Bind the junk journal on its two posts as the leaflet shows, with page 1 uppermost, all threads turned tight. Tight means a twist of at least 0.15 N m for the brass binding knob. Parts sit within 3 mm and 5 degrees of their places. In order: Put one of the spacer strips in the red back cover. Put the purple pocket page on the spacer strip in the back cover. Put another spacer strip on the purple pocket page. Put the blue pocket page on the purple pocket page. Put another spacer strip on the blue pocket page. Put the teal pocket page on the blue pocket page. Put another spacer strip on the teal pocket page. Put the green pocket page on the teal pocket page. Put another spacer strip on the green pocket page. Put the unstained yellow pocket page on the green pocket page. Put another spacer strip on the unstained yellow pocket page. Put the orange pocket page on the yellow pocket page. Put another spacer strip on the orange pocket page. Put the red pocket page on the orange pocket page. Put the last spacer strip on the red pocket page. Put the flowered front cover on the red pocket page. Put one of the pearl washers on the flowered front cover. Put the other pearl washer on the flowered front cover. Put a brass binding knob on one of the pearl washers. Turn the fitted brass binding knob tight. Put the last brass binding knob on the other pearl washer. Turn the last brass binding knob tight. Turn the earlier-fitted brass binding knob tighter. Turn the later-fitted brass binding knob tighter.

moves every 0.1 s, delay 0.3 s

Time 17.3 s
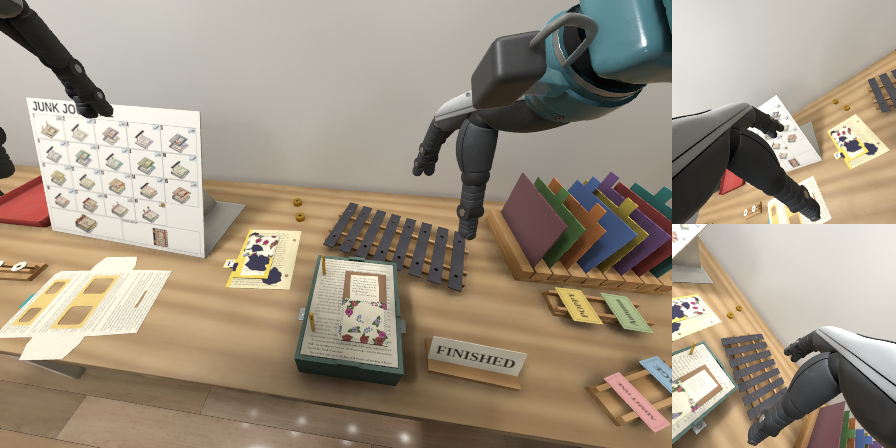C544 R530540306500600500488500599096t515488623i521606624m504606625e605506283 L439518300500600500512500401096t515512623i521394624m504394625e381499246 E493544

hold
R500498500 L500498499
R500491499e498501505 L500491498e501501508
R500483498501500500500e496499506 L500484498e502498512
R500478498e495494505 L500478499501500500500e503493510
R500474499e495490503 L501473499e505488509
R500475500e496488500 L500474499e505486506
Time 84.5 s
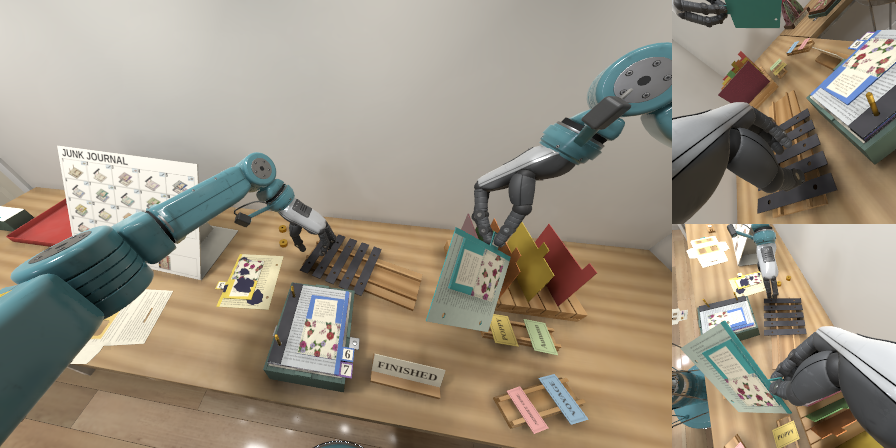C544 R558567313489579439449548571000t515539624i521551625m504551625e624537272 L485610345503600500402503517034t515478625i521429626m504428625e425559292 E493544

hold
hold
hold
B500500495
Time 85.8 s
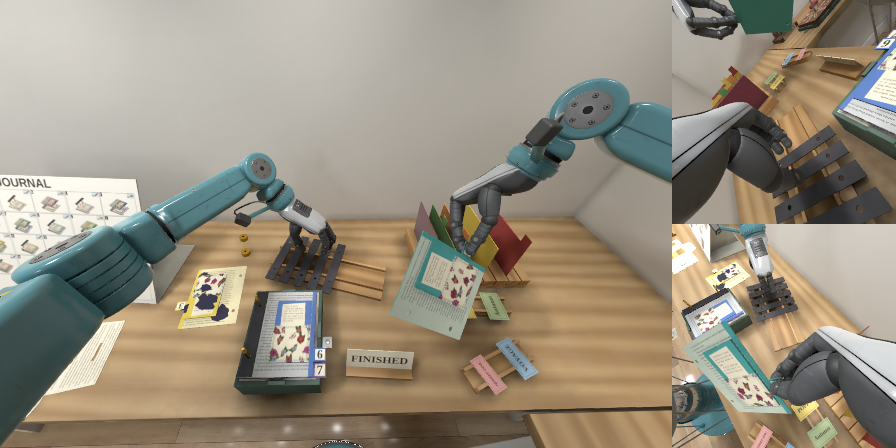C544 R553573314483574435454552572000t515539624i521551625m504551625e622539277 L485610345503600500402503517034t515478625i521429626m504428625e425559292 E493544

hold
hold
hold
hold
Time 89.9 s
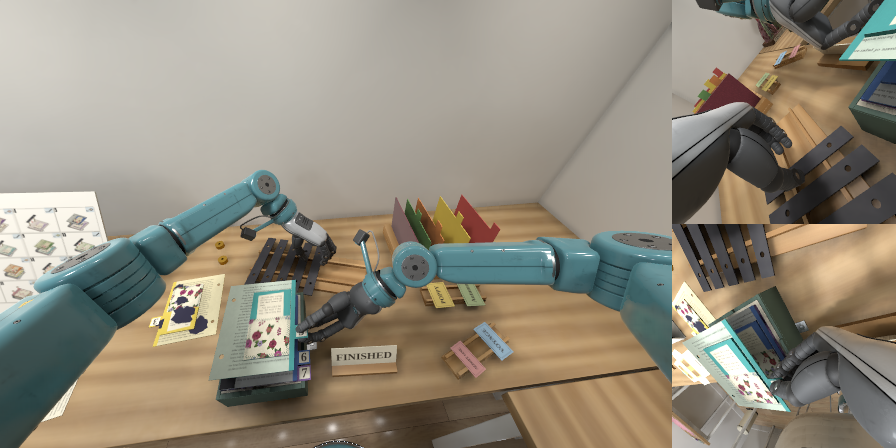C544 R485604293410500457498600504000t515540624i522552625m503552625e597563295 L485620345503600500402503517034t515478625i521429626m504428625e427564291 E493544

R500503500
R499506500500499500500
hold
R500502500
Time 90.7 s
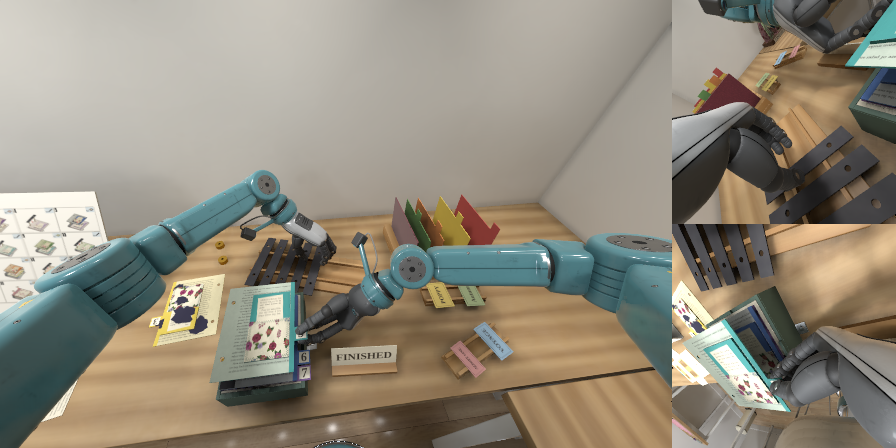C544 R484606293410500456498600504000t515540624i522552625m503551625e597564295 L485620345503600500402503517034t515478625i521429626m504428625e427564291 E493544

R500502500
hold
R499501499
R499501499
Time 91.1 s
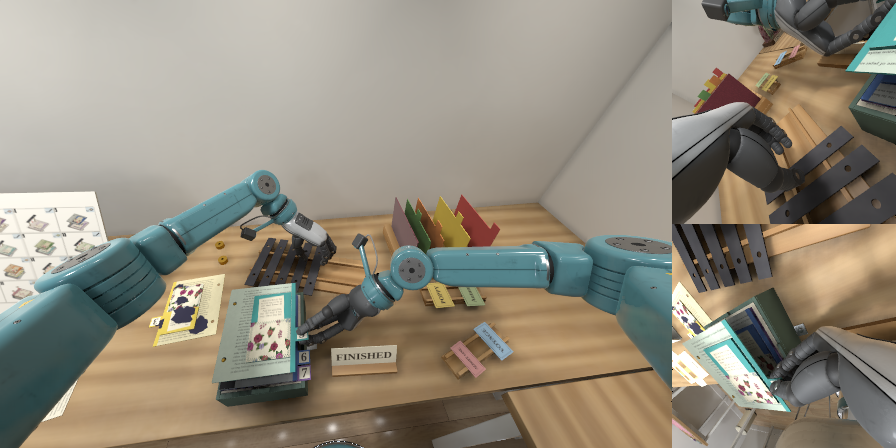C544 R484607294410500456498600504000t515540624i522552625m503551625e597565295 L485620345503600500402503517034t515478625i521429626m504428625e427564291 E493544

R500501499
R500501500
hold
hold
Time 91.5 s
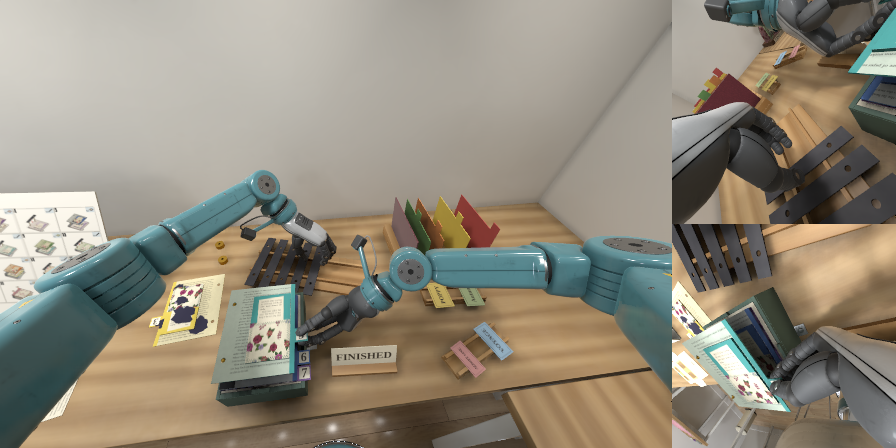C544 R484608293410500456498600504000t515540624i522552625m503551625e596565295 L485620345503600500402503517034t515478625i521429626m504428625e427564291 E493544

hold
R501500500500500499500 L503506499
R501500500500499497500 L505511499500501500500
R500501500501499495500 L505515499
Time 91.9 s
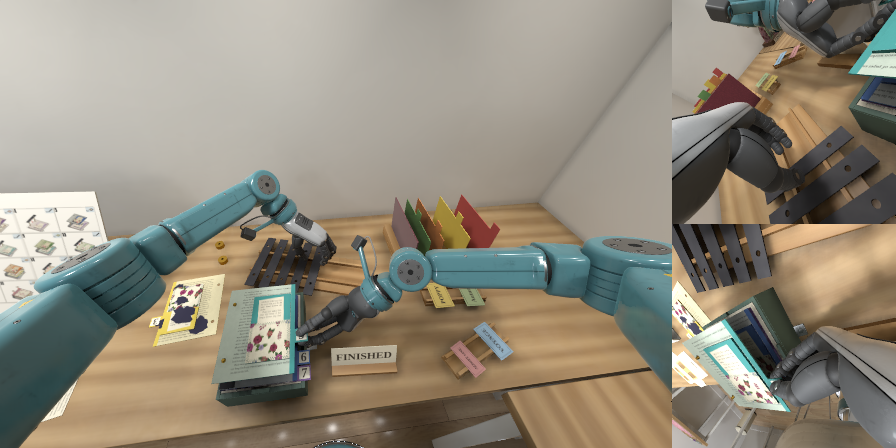C544 R484608293410500456498600504000t515540624i522552625m503551625e596566295 L485620345503600500402503517034t515478625i521429626m504428625e427564291 E493544

R500501500501500493500 L503515499
R499501501501500493500 L503512499
R498501501501499493500 L503508500500500500500
R499501501501500494500 L502506500
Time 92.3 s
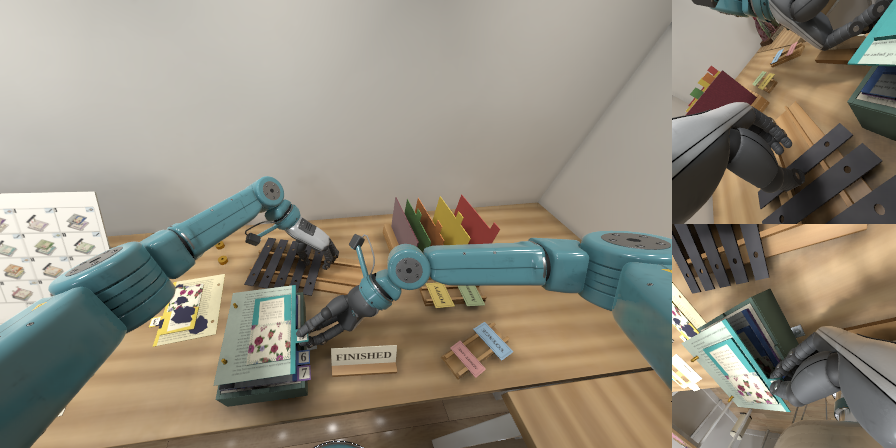C544 R484609293410505456503600505000t515540624i522552625m503551625e595564296 L486624344503600500402503518034t515478625i521429626m504428625e430565290 E493544

R499500500501500496500 L501505499
L501503499
R500500500
hold
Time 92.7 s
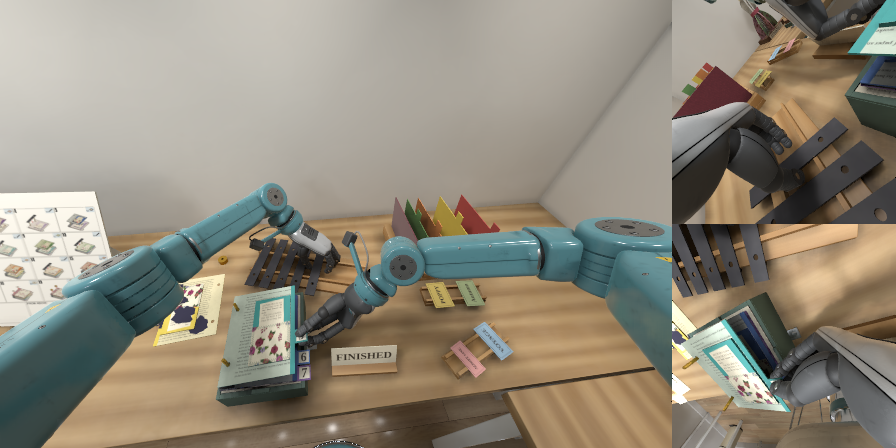C544 R484609294411514456513599506000t515540624i522552625m503551625e593561299 L487628344503600499402503518034t515478625i521429626m504428625e433567290 E493544

hold
Rt500506498i499496499m500498499 Lt500493500i500507500m500505500
R500499500t501500500i500499500m500499500
R500498500t500499500i500501500m500501500 Lt500493499i500507499m500505500
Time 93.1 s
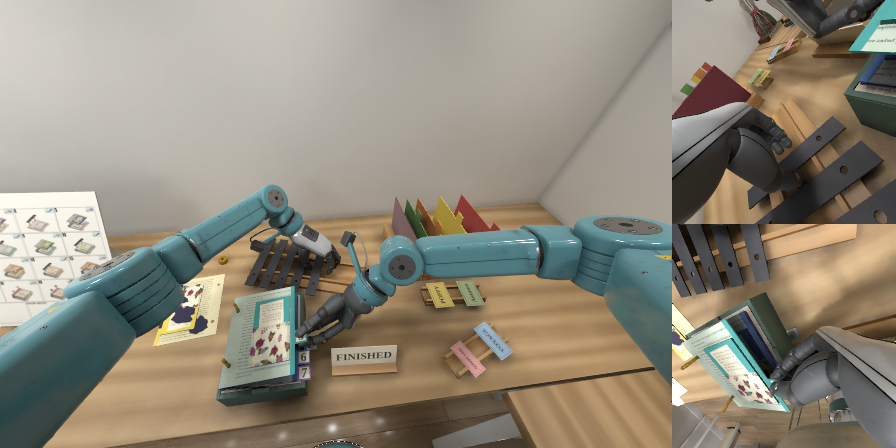C544 R484609294412515455513599507000t515540624i522552625m503551625e592560299 L488628344503600499402503518034t515478625i521429626m504428625e433567290 E493544

R500497500t500499500i500502500m500502500 Lt500494499i500507499m500505500
Rt500499500i500502500m500503500 Lt500499500i500502500m500505500
R501498501t500498500i500503500m500503500 Lm500505500
R506498503t500495500i500506499m500507500 Lt501495499i500503499m500500499
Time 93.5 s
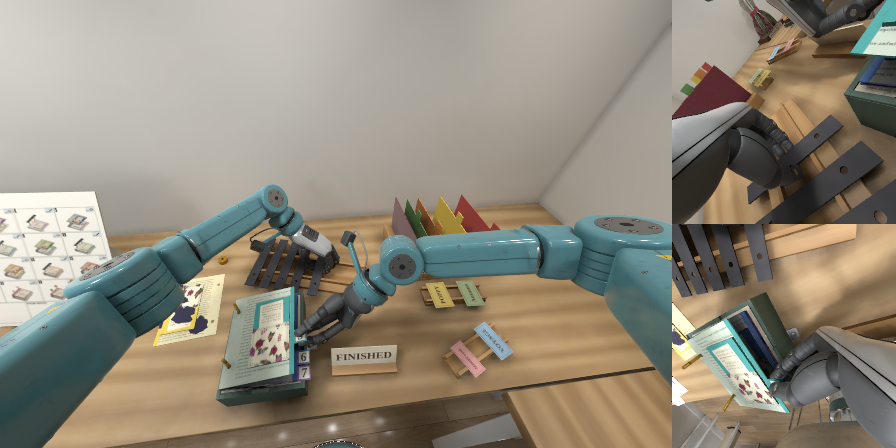C544 R484609294412515456513599507000t515538624i521553626m503552625e592560299 L488628344503600499402503518022t515472625i521436626m504434625e433567290 E493544

R512499506t500496500 L500499500t501492498i500505498
R517499508t500498500i500504500 L500496500i500504499
R519497509m501502500 L500490500t501492498i500505499m501503500
R515492508 L500478500i500506499
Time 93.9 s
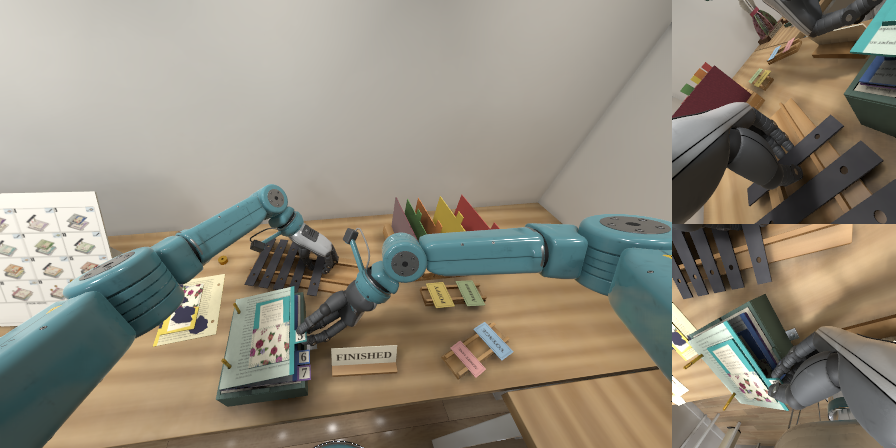C544 R486608295412515456513599507008t515534624i521558625m503558625e593560299 L488628344503600499402503518021t515472625i521437626m504436625e433567290 E493544

R511486505 L499465500e486483504
R507475504 L493450498500497500500
R506468506502497500500e506481501 L486441494499495500500
R510475517508490501500 L479439487499493499500
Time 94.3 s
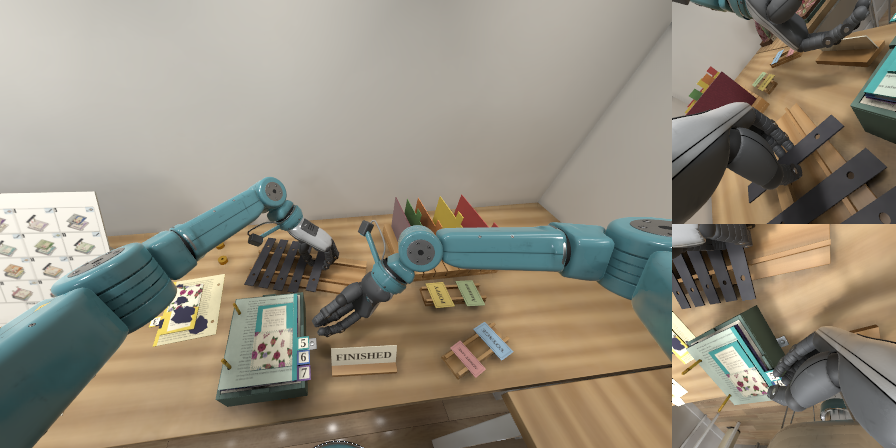C544 R493606298412515456513599507012t515533624i521561625m504561625e599558296 L488621344503600500402503518020t515471625i521437626m504436626e430566290 E493544

R515488529514482501500 L473443478500492499500
R518497535518478502500 L467455465500492500500
R518500535520476502500 L464468455499492500500e442489470
R519501534521476502500 L463485447499492500500e442494461
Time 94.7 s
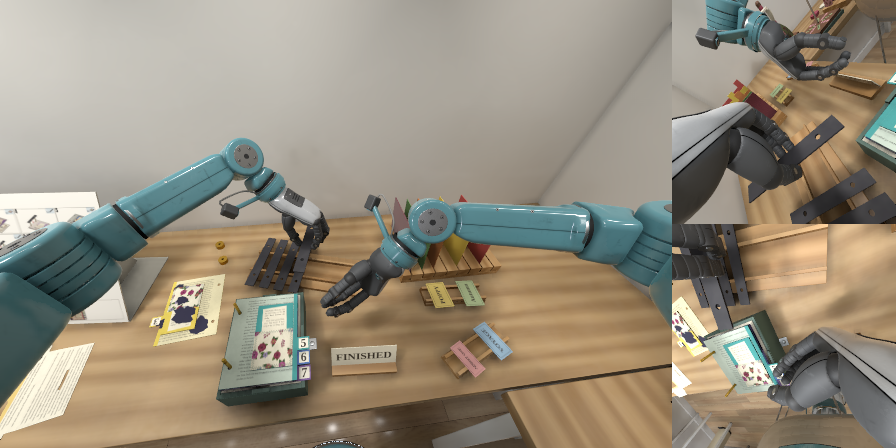C544 R497596303416518449512598516012t515533624i521561625m504561625e601552296 L481597340503600500401503510020t515471625i521437626m505436626e416556290 E493544

R518500533521476502500 L463499443499492500500e445500453
R518499531520476502500 L465512442499493500500e451504447
R518498529520476502500 L468520444499494499500e458503444
R518497527521476502500 L473527451499495499500
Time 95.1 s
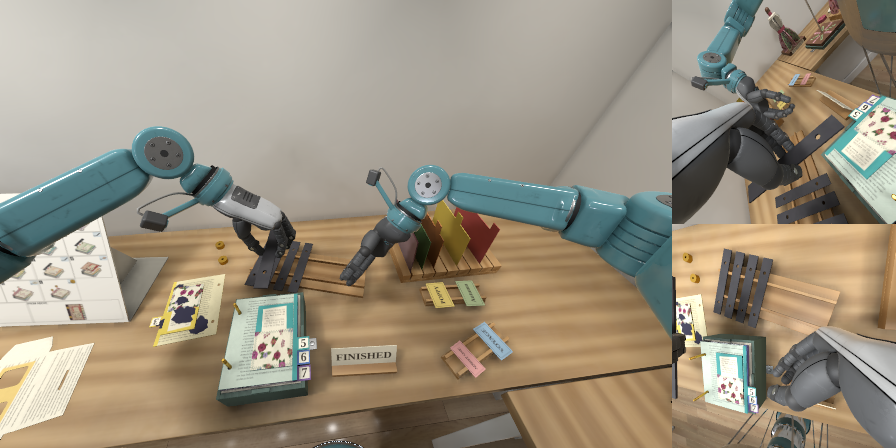C544 R506596318437534430498589546012t515533624i521561625m504561625e598551298 L465586320503600501400503498020t515471625i521437626m505436626e392551278 E493544

R518496526521476502500 L479531461499497500500
R518495524521476502500 L489528478
R518495523520476502500 L496522492
R518495521520475502500 L499513499
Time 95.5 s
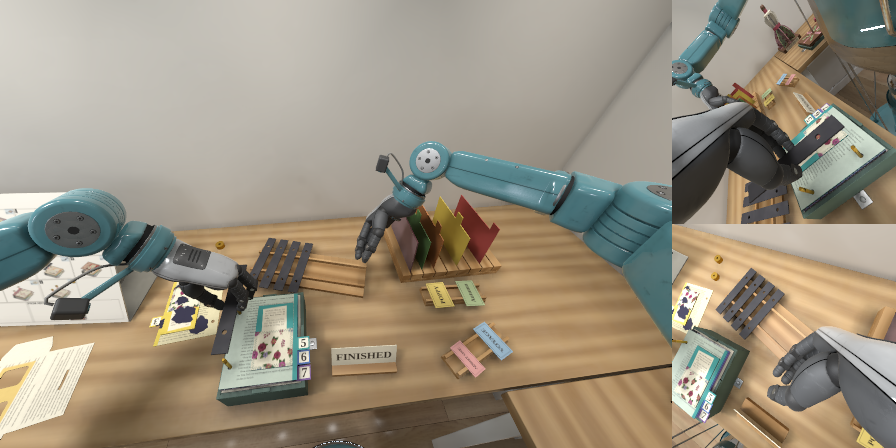C544 R515596330462555426475572565012t515533624i521561625m504561625e595549301 L453595298503600501401503489020t515471625i521437626m505436626e373553255 E493544

R518493519521475502500
R518492516521476502500e506493498 L500500500500499500500
R518492515520476502500e508492496
R518491514520476502500
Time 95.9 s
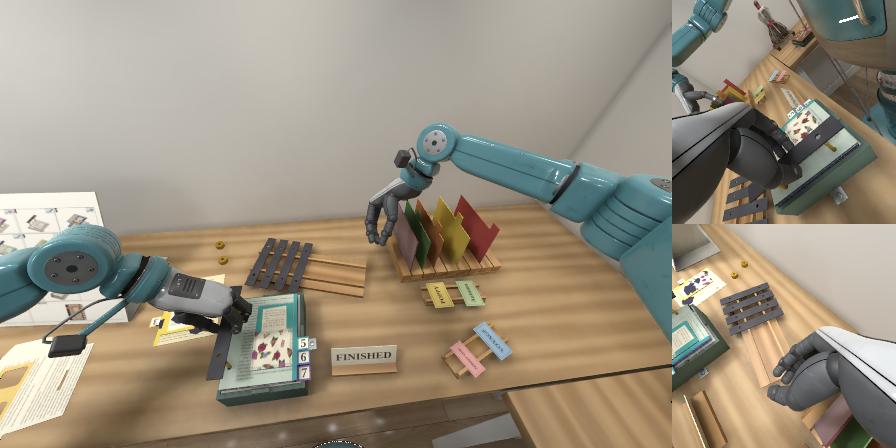C544 R523594340485575436448549570012t515533624i521561625m504561625e594547302 L451602294503600500401503488020t515471625i521437626m505436626e370555248 E493544

R518490512520476502500
R518490510521476502500
R519489509521476502500
R519488508520476502500
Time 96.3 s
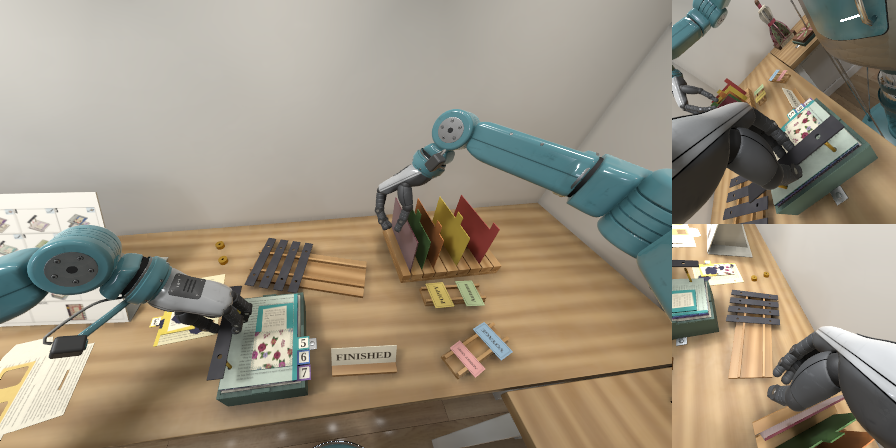C544 R532591347502591460424527559012t515533624i521561625m504561625e597545300 L451602294503600501401503488020t515471625i521437626m505436626e370555248 E493544

R519488507520476502500
R518488505520476502500
R519487503520476502500
R519486502520476502500
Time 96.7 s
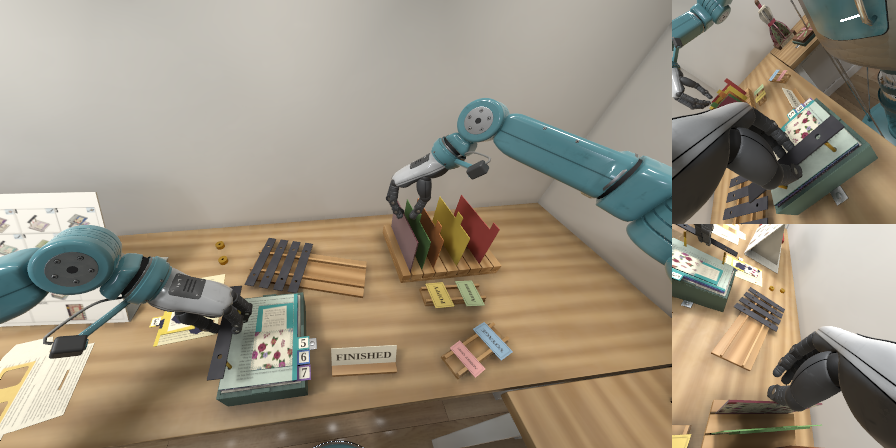C544 R540586352508599491406510534012t515533624i521561625m504561625e603545296 L451602294503600500401503488020t515471625i521437626m505436626e370555248 E493544

R518488501519477502500
R514502502514483501500
R508515504509489500500e505504495
R503520505504495500500
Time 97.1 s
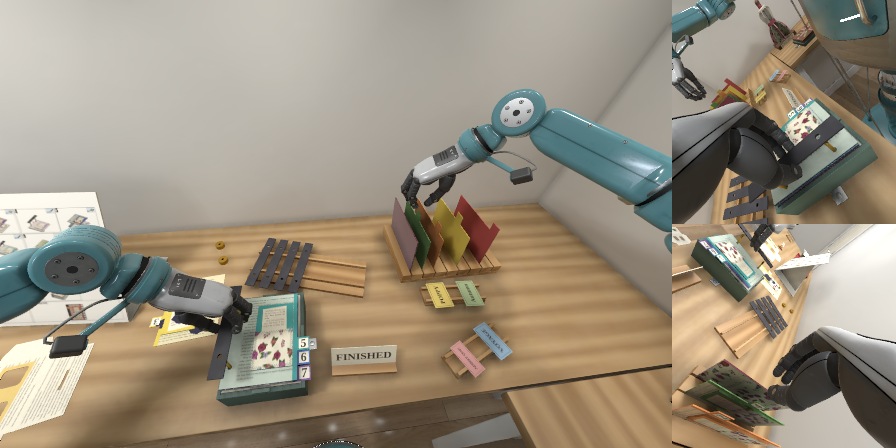C544 R548580355502597523400502501012t515533624i521561625m504561625e610545290 L451602294503600500401503488020t515471625i521437626m505436626e370555248 E493544

R501517504
R500511501500500500500
R500504500
hold
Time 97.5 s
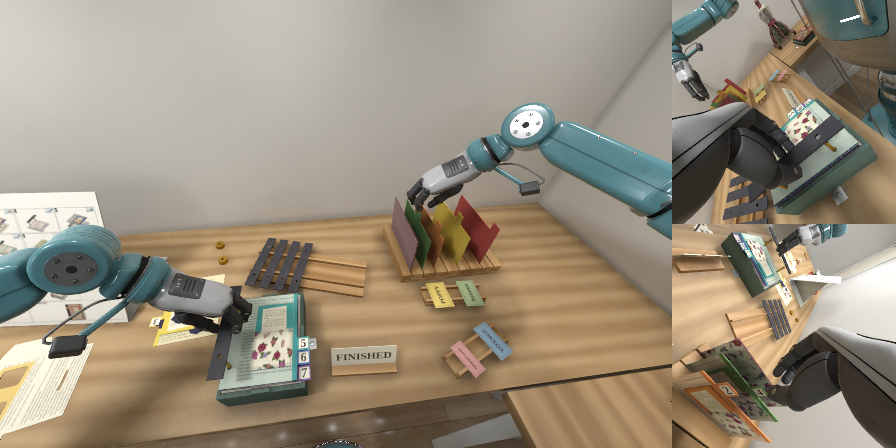C544 R551586356497594534401502487012t515533624i521561625m504561625e613547287 L451602294503600500401503488020t515471625i521437626m505436626e370555248 E493544

hold
L501504500
L502507500
L501506500
hold
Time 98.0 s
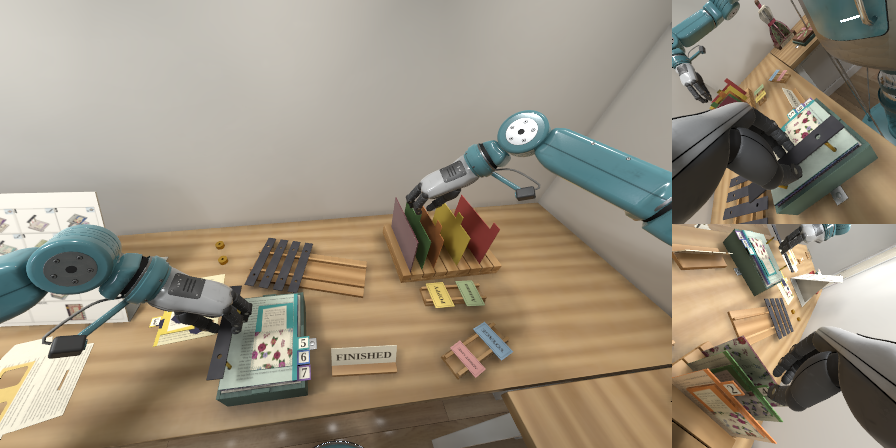C544 R551588357497594534401502487012t515533624i521561625m504561625e613548287 L451602294503600501401503488020t515471625i521437626m505436626e370555248 E493544

L500502500
L500503500
L501503500t502493499m500503499
hold
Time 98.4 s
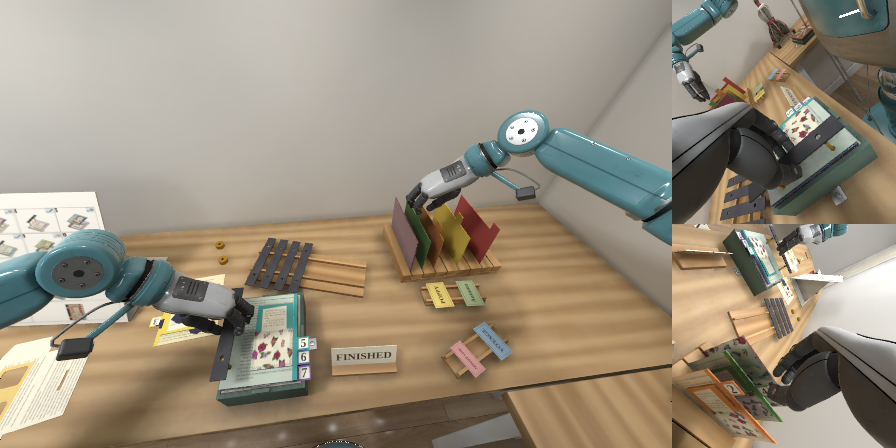C544 R551587357497594534401502487012t515533624i521561625m504561625e613548287 L451604294503600501401503488020t515471625i521437626m505436626e371556248 E493544

L500501500
L499501500
hold
L500501499
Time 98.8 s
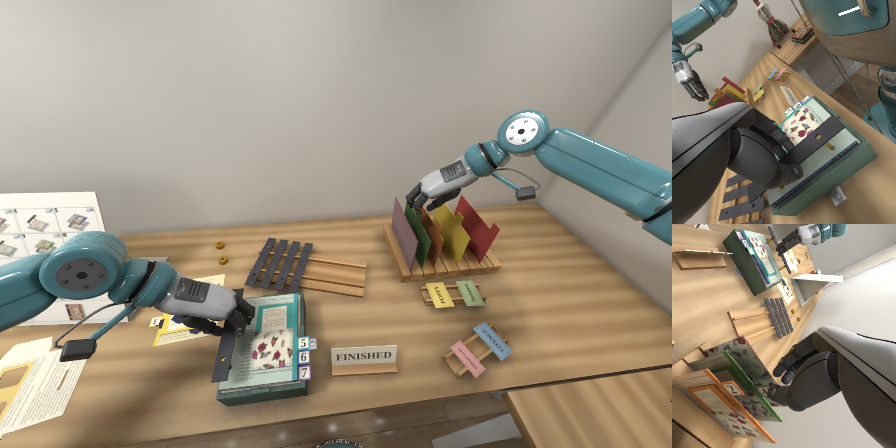C544 R551587357497594534401502487012t515533624i521561625m504561625e613548287 L451605294503600500401503488020t516472625i521437626m505436626e371556248 E493544

hold
L500501500
hold
hold
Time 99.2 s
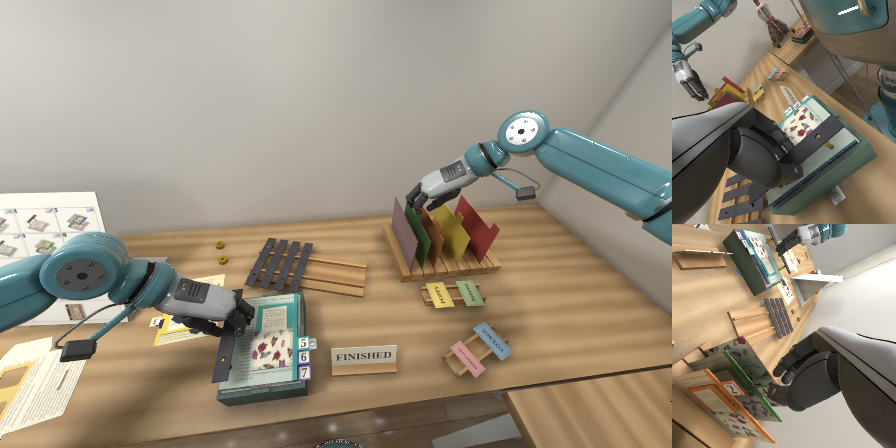C544 R551587357497594534401502487012t515533624i521561625m504561625e613548287 L451606294503600500401503488020t516472625i521437626m504436626e371556248 E493544

hold
R500505502 L501502500
R500510504 L501504500
R500514505 L500506500500501500500t500493498
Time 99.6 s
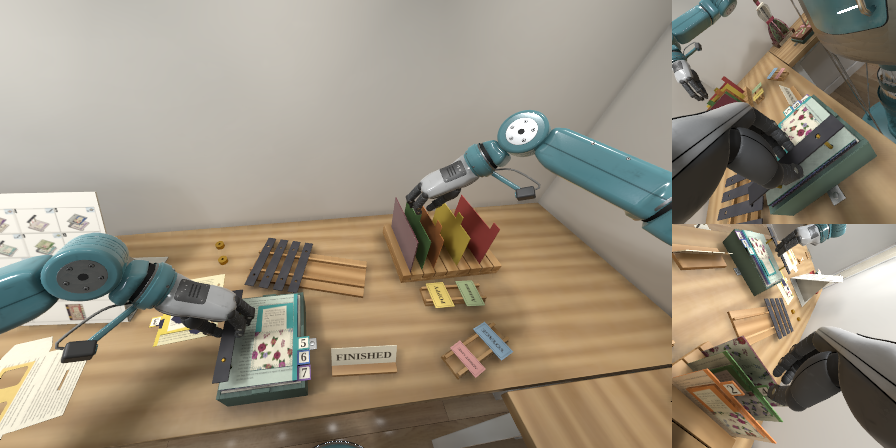C544 R551587357497594534401502487012t515533624i521561625m504561625e613548287 L451606294503600500401503488020t516472625i521437626m504437626e371556248 E493544

R501515505 L500506500
R501514505 L500508500
R501511504 L500509500
R500506503 L500509500
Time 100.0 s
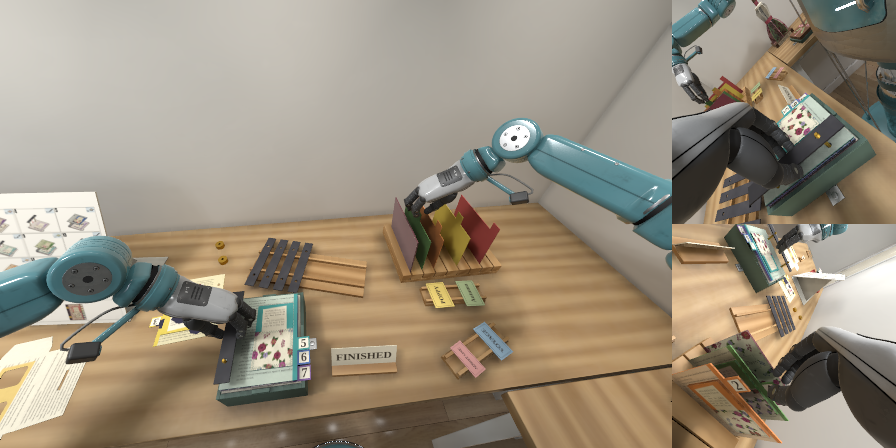C544 R551592358497594534401502487012t515533624i521561625m504561625e612549288 L451608294503600500401503488020t516472625i521437626m504437626e371557248 E493544

R500502501 L500507500
L500504500
hold
hold
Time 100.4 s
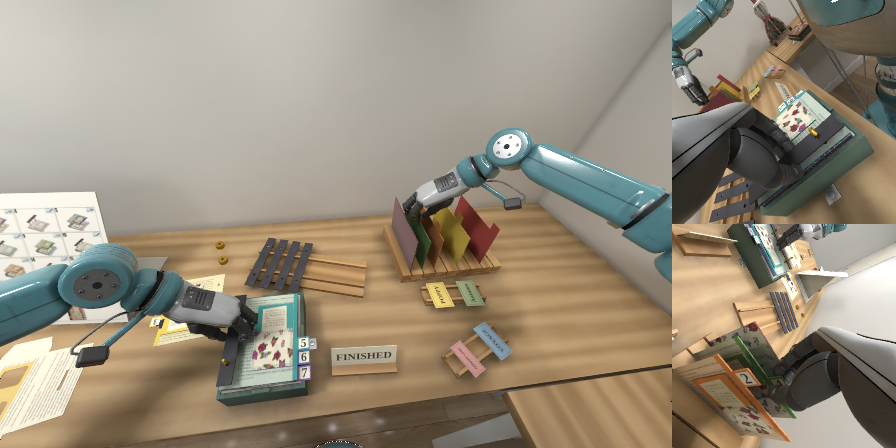C544 R551596360497594534401502487012t515533624i521561625m504561625e611551288 L451611294503600500401503488020t515472625i521437626m504437626e371558248 E493544

Rt500502500i500497500m500497500 Lt500495499i500504499m500502499
Rt500504500i500495500m500495500 Lt500498500i500501500m500501500
R499500500i500495500m500495500 Lt500501500i500499500m500499500
Rt500504500i500494500m500495500 Lt500501500i500499500m500498500
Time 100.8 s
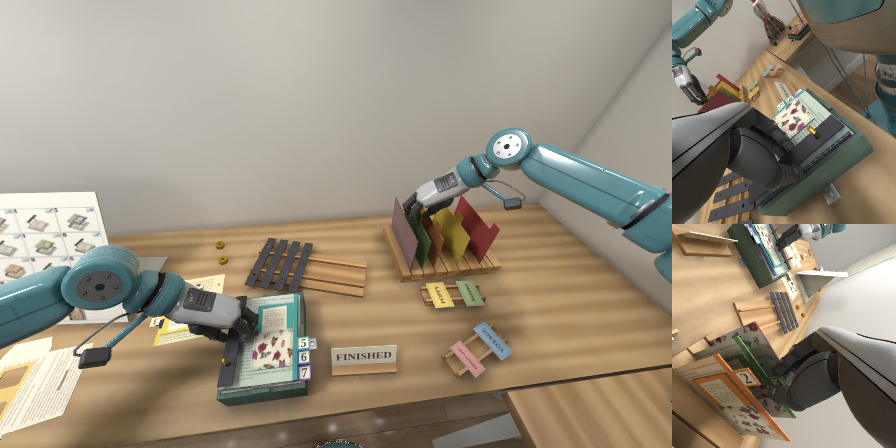C544 R551596360497594534401502487012t515533624i521561625m504561625e611551288 L451612294503600500401503488020t515472625i521437626m504437626e372559248 E493544

Rt500503500i500494500m500495500 Lt500502500i500498500m500498500
Rt500503501m500495500 Lt500502500i500497500m500497500
Rt500501500m500499500 Lt500505500i500493500m500494500
Rt500505498i499496498m500500499 Lt500504500m500494500
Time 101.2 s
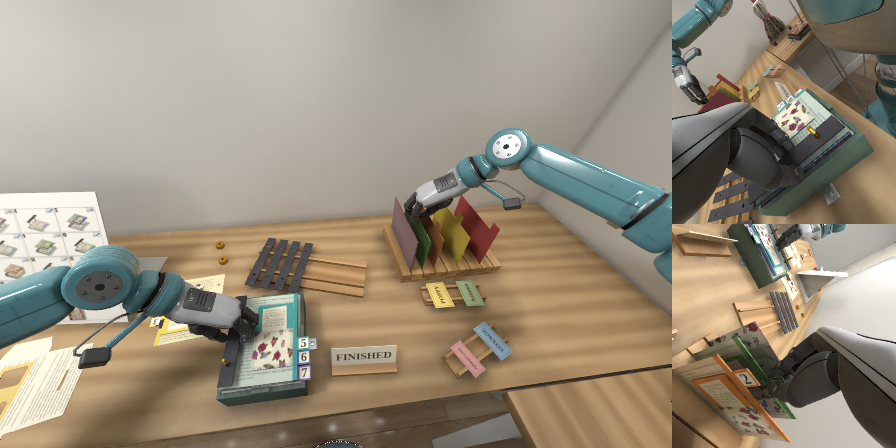C544 R551596360497594534401502487001t515538624i522554626m504554625e611551288 L451612294503600500401503488023t515474625i522436626m504435626e372559248 E493544

R500500500t501510496i499493497m500498498 Lt500502499i500496499
Rt501513495i499492496m500496498
hold
Ri499491497
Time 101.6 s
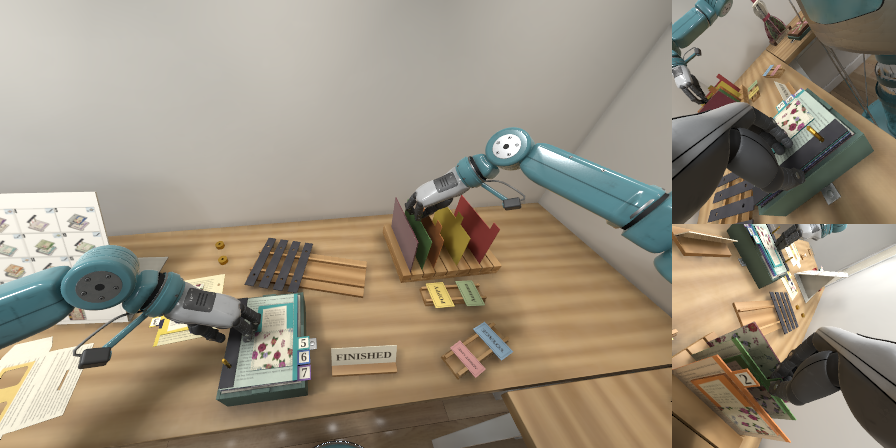C544 R551596360497594534401502487000t515539624i521551626m504553625e611551288 L451612294503600500401503488034t515478625i522429626m504429626e372559248 E493544

hold
Lm500501499
hold
hold
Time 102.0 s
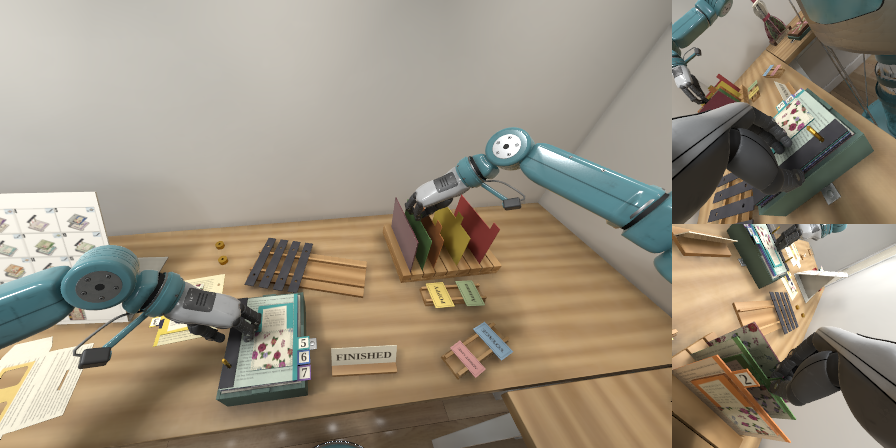C544 R551596360497594534401502487000t515540624i521551626m504552625e611551288 L451612294503600500401503488035t515478624i522429625m504428626e372559248 E493544

L500499500
R499496500 L500495500
R499491500 L500489500
R499484500 L500476500
R499476499 L501464504
R498464499 L507463520500502500500
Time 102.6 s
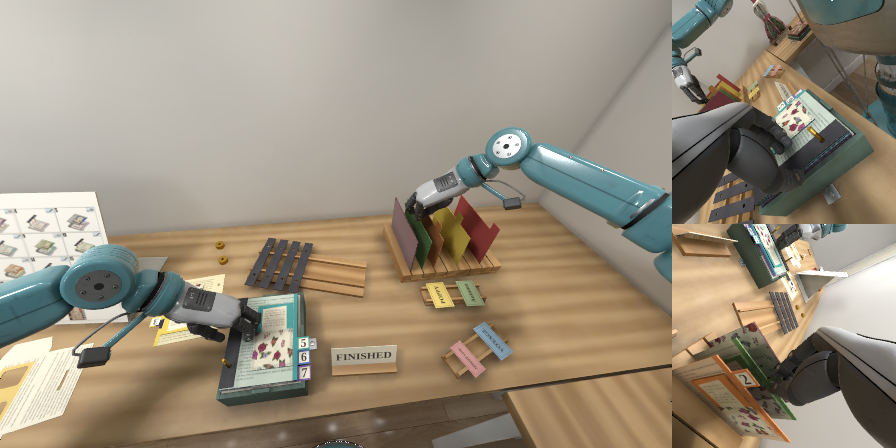C544 R551595360497594534401502487000t515540624i521551626m504552625e611551288 L451611294503600500401503488034t515478624i522428625m504429625e371558248 E493544

R497455500e497480506 L515469538500504500500e519494540
R497449501e495477508 L520482554500505500500
R498446500e493477509 L523494562500506500500
R497445499e492477508 L526504564500507500500
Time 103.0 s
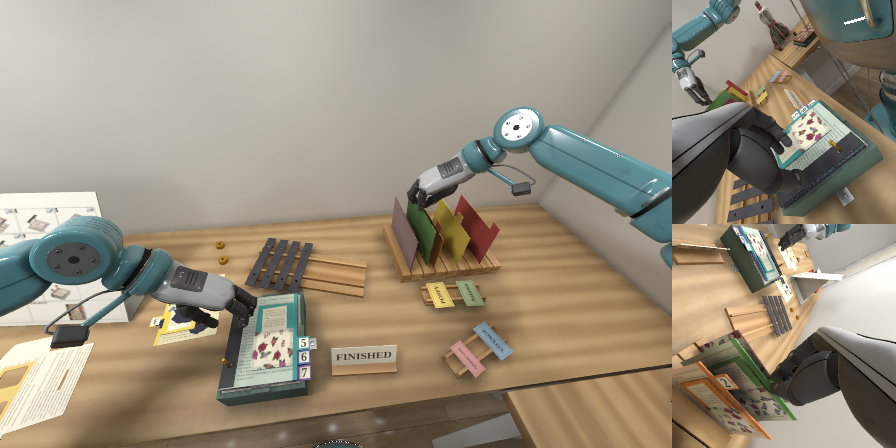C544 R550585360497594534401502487000t515540624i521551626m504552625e611548290 L452598297503600501401503490034t515478624i522428625m504429625e372555252 E493544

R497446497498501500500 L527510563500508500500
R498458484493507499500 L526521557501509501500
R500471470487513498500 L525531550501509501500
R501481460483518498500 L522541537501509500500
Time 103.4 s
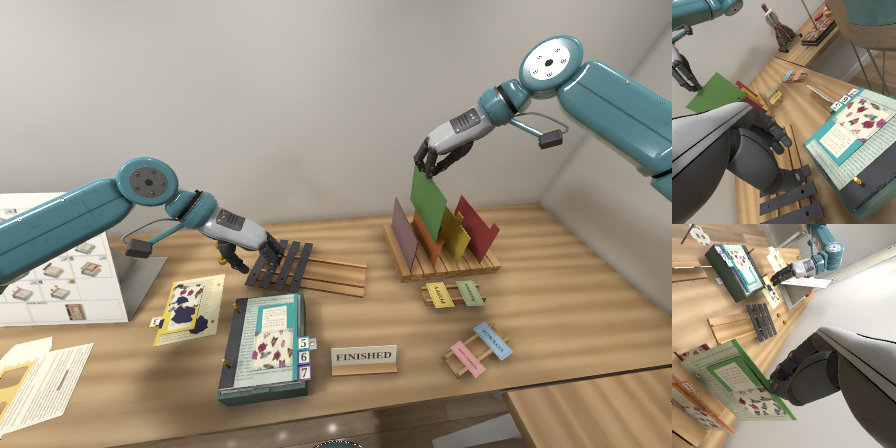C544 R549562360497594534401502487000t515540624i521551626m504552625e608538292 L462594322504600499400504499034t515478624i522428625m504429625e388555274 E493544

R500487456480522498500 L518548524501509500500
R499492457478523498500 L511544512502506501500
R498494459477523498500e508492491 L504532504
R495497461477523498500e507491491 L500517501501500500500
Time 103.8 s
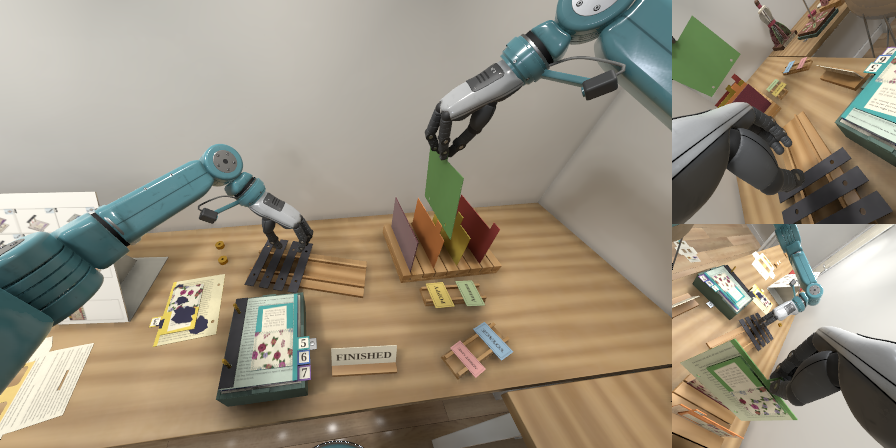C544 R549548348504598518400503504000t515540624i521551626m504552625e609531291 L473606343503600498401504512034t515478624i522428625m504429625e414559289 E493544

R494499463477524497500 L499507500
R494502466477524498500
R493506470477523498500
R491508473477523498500
